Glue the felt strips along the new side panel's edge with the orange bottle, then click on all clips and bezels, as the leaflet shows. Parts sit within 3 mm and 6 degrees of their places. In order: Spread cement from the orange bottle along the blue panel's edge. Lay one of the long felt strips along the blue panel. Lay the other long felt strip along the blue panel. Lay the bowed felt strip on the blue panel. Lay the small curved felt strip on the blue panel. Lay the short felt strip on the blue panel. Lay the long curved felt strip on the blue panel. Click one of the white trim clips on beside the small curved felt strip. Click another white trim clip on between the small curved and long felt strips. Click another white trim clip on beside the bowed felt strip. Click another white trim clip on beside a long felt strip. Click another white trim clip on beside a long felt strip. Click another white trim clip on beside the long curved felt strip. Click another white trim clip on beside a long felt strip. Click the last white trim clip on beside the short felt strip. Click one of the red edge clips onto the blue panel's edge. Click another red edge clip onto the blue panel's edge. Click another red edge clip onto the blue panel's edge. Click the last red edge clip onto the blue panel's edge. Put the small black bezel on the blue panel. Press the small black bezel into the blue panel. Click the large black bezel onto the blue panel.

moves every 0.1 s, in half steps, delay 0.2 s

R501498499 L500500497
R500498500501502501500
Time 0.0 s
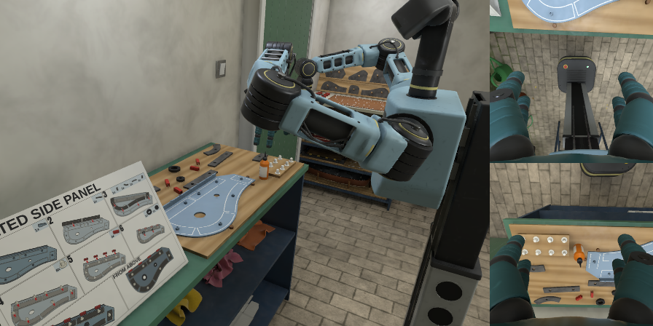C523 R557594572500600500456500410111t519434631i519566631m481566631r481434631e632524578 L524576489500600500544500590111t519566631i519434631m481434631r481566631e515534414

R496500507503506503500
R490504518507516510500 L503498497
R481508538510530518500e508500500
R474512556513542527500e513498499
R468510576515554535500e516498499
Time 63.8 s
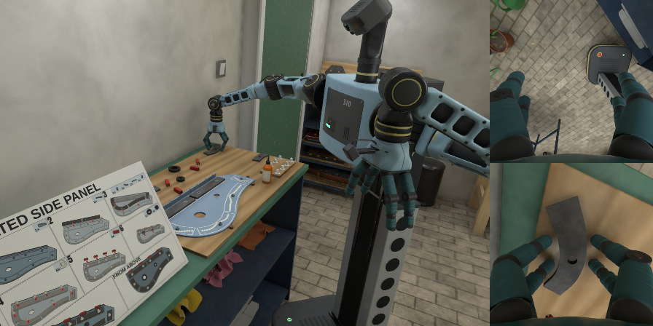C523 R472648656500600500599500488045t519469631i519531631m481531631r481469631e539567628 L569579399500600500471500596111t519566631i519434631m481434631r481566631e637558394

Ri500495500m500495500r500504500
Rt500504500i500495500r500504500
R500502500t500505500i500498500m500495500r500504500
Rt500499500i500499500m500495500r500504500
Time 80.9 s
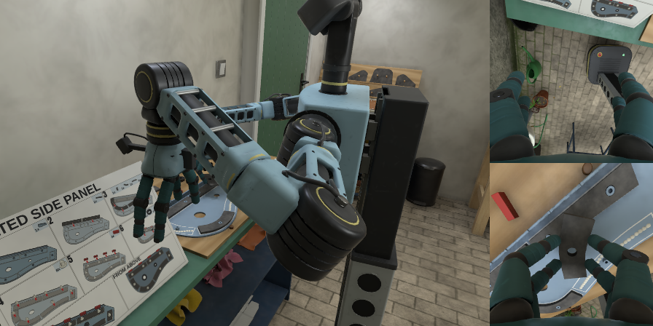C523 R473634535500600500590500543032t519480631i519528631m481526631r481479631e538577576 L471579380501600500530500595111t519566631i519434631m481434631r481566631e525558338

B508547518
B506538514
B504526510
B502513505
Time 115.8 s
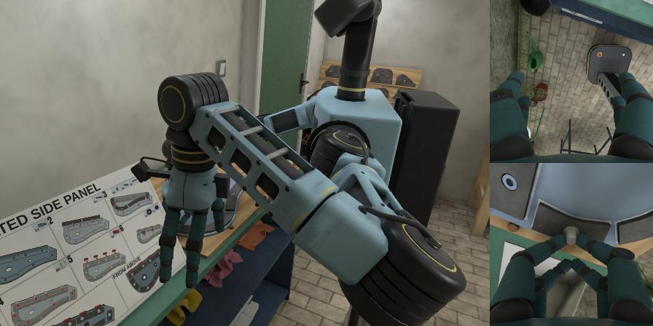C523 R457642473501597474600500503008t519488631i519513631m481507631r481493631e517588535 L487579360500600500522500598111t519566631i519434631m481434631r481566631e544558323

R501502502t500511495i500483492m500482490r500519490
R501506502t500511495i500483491m500481489r500519489
R502510503t500511495r500519489
R504516502i500483492
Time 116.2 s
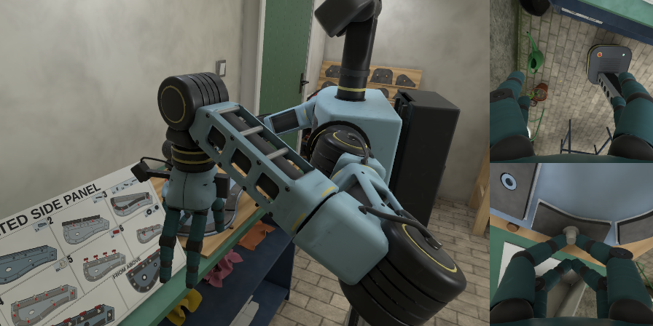C523 R457642473501597474600500503006t519489630i519511630m481506631r481495631e517588535 L487579360500600500522500598111t519566631i519434631m481434631r481566631e544558323

R504520502m500481490
R504522502
hold
hold
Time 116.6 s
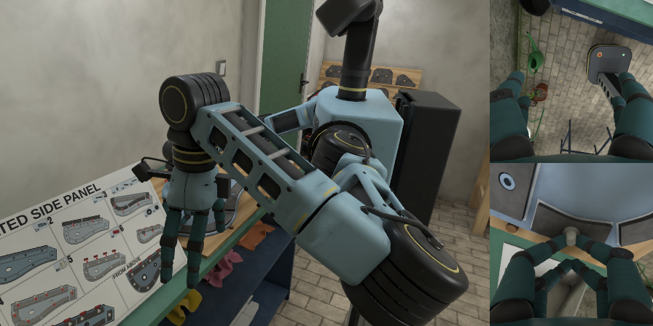C523 R457643472500597474600501503005t519489629i519511630m481506631r481495631e517588535 L487579360500600500522500598111t519566631i519434631m481434631r481566631e544558323

R502512503t500508497i500488495m500485493r500514493
R502506503t500503499i500496499m500495498r500505498
R502502503t500499500i500501500m500501500r500499500
R502498503t500497500i500503500m500503500r500497500
R502496503t500496500i500504500m500504499r500496499
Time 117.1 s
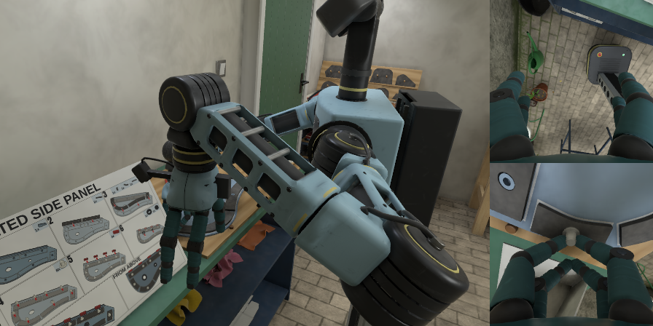C523 R457644472500597475600500503005t519489629i519511629m481506631r481495631e517588534 L487579360500600500522500598111t519566631i519434631m481434631r481566631e544558323

R504494502
R504490502t500499500i500502500m500502500r500498500
R503480501m500507500r500492500
R503458501t500500501i500501501
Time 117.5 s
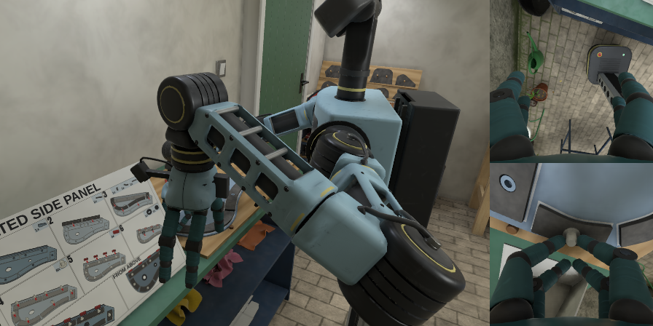C523 R457643473501597474600500503013t519485629i519515630m481510631r481491631e517588535 L486579360500600500522500598111t519566631i519434631m481434631r481566631e544558323

R503430501t500498501i500502501m500507500r500493500
R506396506
R510370513499502498500t500498501i500502501
R528366535501504497500
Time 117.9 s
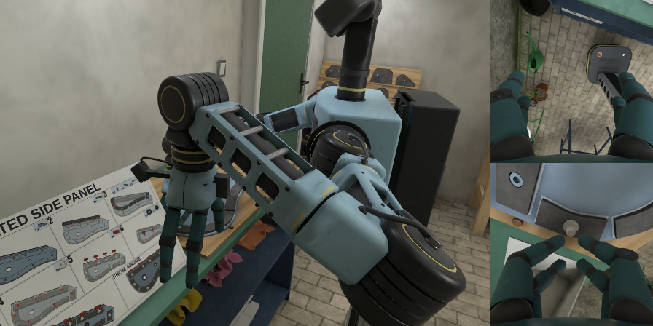C523 R457637473501597474600500503015t519484630i519516630m481516631r481484631e516586536 L487579360500600500522500598111t519566631i519434631m481434631r481566631e544558323

R548378560501508497500
R570404589502512499500
R582430609500514500500
R591454620501516497500
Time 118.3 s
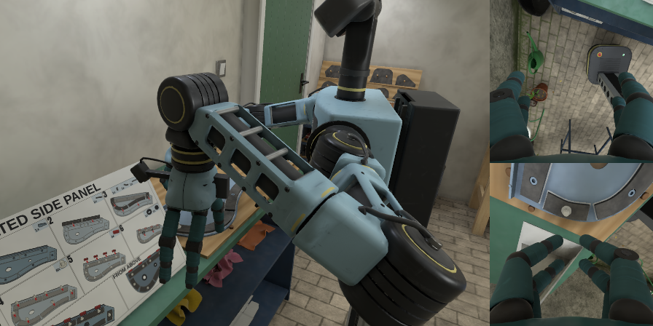C523 R461615478500597474600500501019t519482631i519518631m481518631r481482631e517578542 L487579360500600500522500598111t519566631i519434631m481434631r481566631e544558323

R597468626501516497500
R603478632501516497500
R607484639501518497500
R607488639500518496500
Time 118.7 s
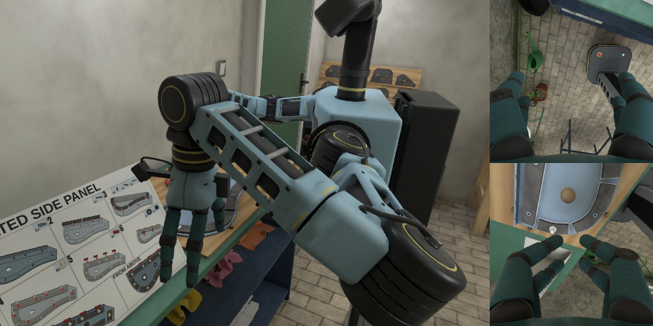C523 R476605497497597474600501491019t519482631i519518631m481518631r481482631e532575560 L487579360500600500522500598111t519566631i519434631m481434631r481566631e544558323

R605492635501518495500
R600496627501516497500
R595500623501516497500
R596502624501516497500
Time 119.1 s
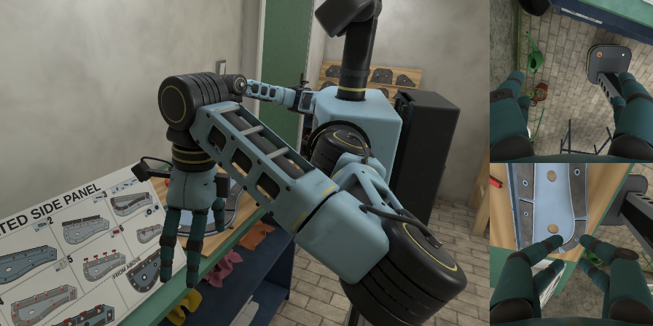C523 R493602521494597475598501480019t519482631i519518631m481518631r481482631e560567574 L487579360500600500522500598111t519566631i519434631m481434631r481566631e544558323

R600506627501516497500
R601510629502516499500e628408449
R601512629502518499500
R597520626500518500500
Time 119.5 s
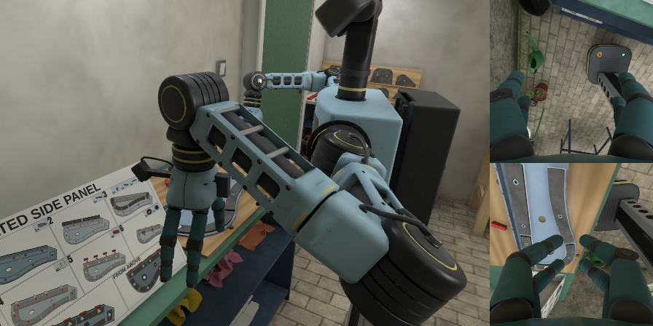C523 R510603543492597475595500470019t519482631i519518631m481518631r481482631e589548573 L487579360500600500522500598111t519566631i519434631m481434631r481566631e544558323

R595528623499518498500
R589544617502516499500
R584562608502514499500
R566594586502510499500e504510500
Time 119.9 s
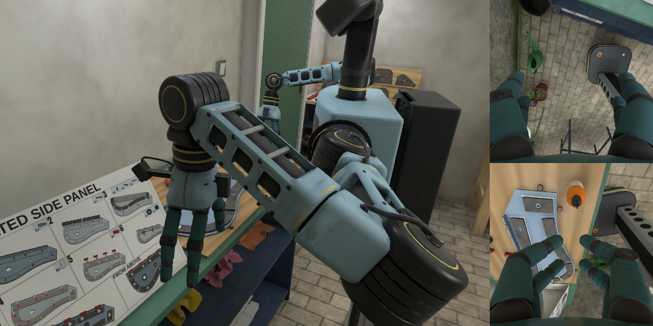C523 R527606565489596475592500460019t519482631i519518631m481518631r481482631e606538563 L487579360500600500522500598111t519566631i519434631m481434631r481566631e544558323

R548618560501508497500e487526517
R527622533
R513606513503502498500
R504568502
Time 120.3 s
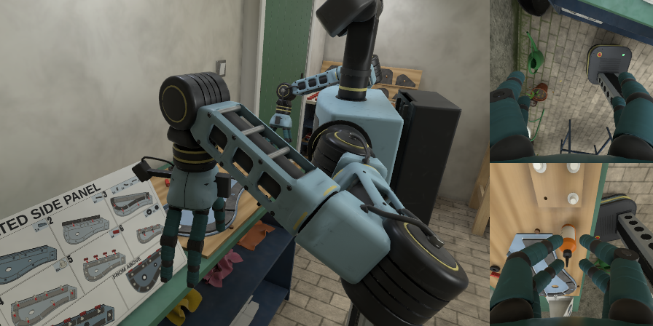C523 R539621582487596476589500453019t519482631i519518631m481518631r481482631e608538562 L487579360500600500522500598111t519566631i519434631m481434631r481566631e544558323

R501532497
hold
hold
hold
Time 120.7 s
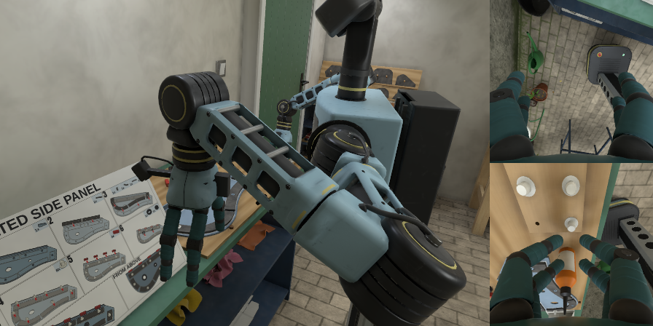C523 R541635584488596477588500453019t519482631i519518631m481518631r481482631e604541565 L487579360500600500522500598111t519566631i519434631m481434631r481566631e544558323

hold
hold
R499500498
R499502498
hold
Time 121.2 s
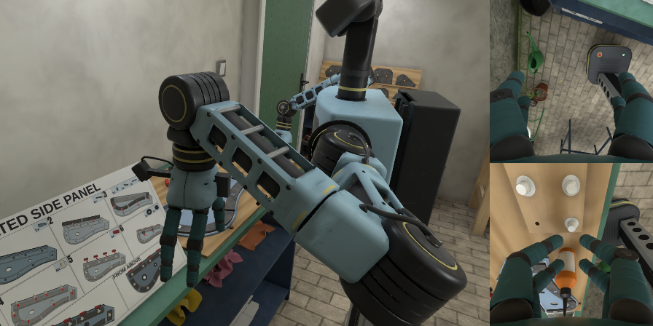C523 R540635584488597477588500453019t519482631i519518631m481518631r481482631e604541565 L487579360500600500522500598111t519566631i519434631m481434631r481566631e544558323

R500500500
hold
hold
R501514497
R501528497
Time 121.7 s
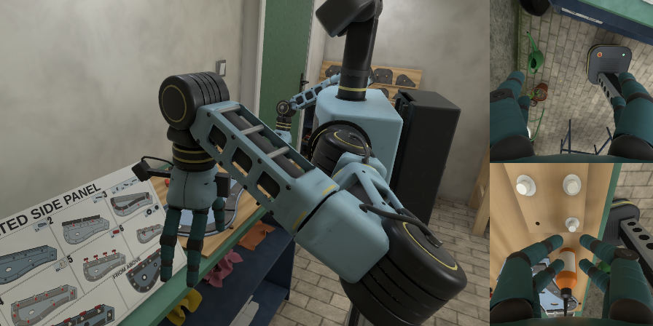C523 R540635584488597477588500453019t519482631i519518631m481518631r481482631e604542565 L487579360500600500522500598111t519566631i519434631m481434631r481566631e544558323

R501540497
R502540499t500505500i500495500m500496500r500504500
R502530499
R502516499t500505500i500495500m500496500r500504500
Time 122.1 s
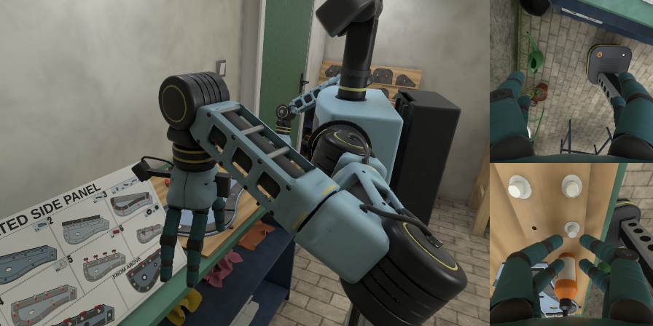C523 R540640583488597477588499453019t519483631i519518631m481518631r481482631e602543566 L487579360500600500522500598111t519566631i519434631m481434631r481566631e544558323

Rt500505500i500495500m500496500r500504500
Rt500501500i500499500m500496500r500504500
Rm500496501r500504501
Rm500496500r500504500
